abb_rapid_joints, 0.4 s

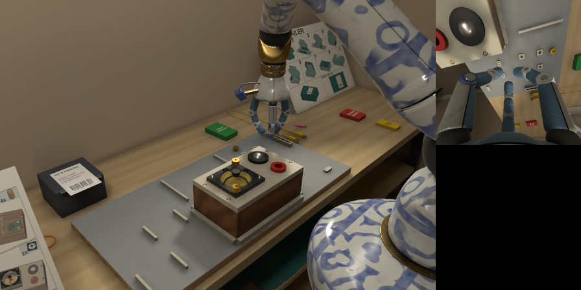R joints -19 45 -51 100 41 56 -4, 511 -143 143, -1 0 -100, 72 -70 0, 23, tips 0 -20 146, 16 9 147, -16 10 147. Torso joints 592. Base. Camera -30 545 584, 64 -60 -49, -68 -73 0
MoveAbsJ [-18.9,44.9,-51.1,100.3,41.0,55.8,-4.5], vmax, fine, tool0;
g_MoveTo 22.7;
Set_thumb [0.0,-19.7,146.3];
Set_index [16.5,9.5,146.6];
Set_middle [-16.5,10.1,146.7];
Set_torso [592.0];
Set_base [0.0,0.0,0.0];

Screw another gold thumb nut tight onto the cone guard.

MoveAbsJ [-7.9,46.3,-43.2,95.0,37.3,54.0,-36.5], vmax, fine, tool0;
g_MoveTo 22.9;
Set_thumb [0.0,-19.8,146.3];
Set_index [16.0,9.8,146.2];
Set_middle [-17.5,10.1,146.7];
Set_base [0.0,-0.1,0.0];
